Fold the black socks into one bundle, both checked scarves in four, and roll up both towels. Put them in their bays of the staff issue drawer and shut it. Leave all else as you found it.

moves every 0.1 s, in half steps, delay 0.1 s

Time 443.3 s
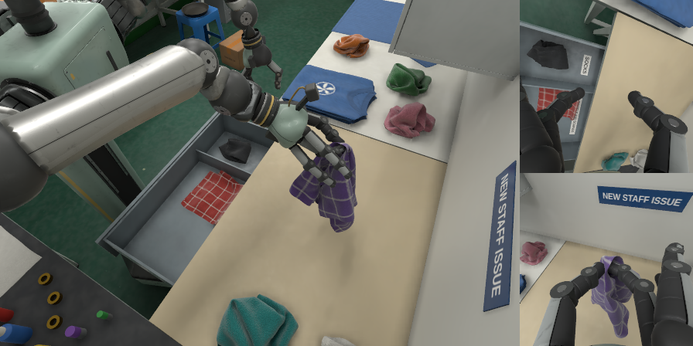C553 R536604348587549491490500401000t500490646i523584643m500506648r477577645e427555295 L500646449525597493593475473059t500539645i523397629m500463647r477397629e445556515

R477442551499492494500
R477442551501490494500
R477444555501490494500
R476444557499490492500
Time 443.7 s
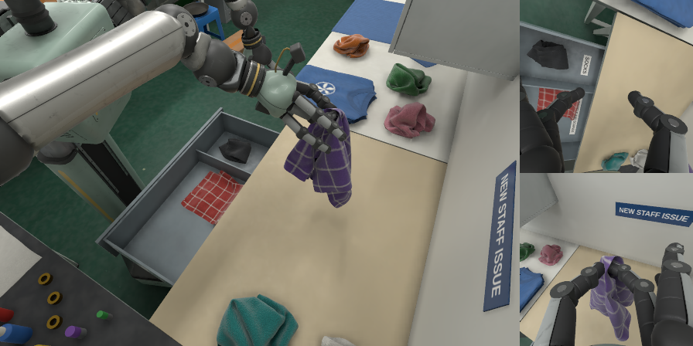C553 R531592359590544497497501400000t500490646i523584643m500506648r477577645e426549298 L500646449525597493593475473059t500539645i523397629m500463647r477397629e445556515

R476442559499490492500
R476442559499492494500
R476444559499492494500
R478446557499490492500
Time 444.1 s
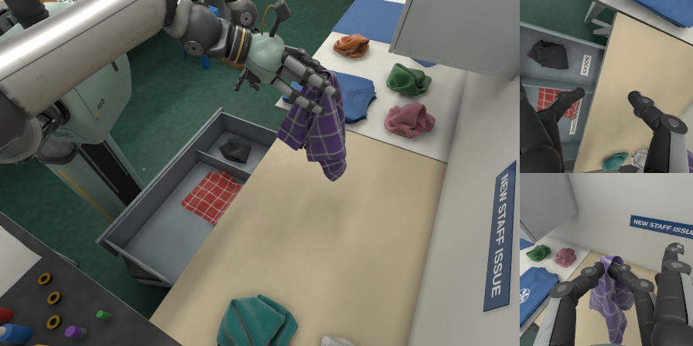C553 R526579372592540503503500400000t500490646i523584643m500506648r477577645e425543303 L500646449525597493593475473059t500539645i523397629m500463647r477397629e445556515

R485468534
hold
R498498498502500500500
hold
